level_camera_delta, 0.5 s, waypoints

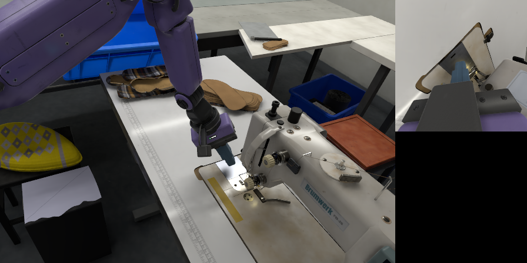R 132 513 505, 54 84 1, 84 -54 8, 0. Camera 644, 6 65 76, 100 -10 0

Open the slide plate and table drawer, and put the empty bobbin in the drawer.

R503516498500501501501
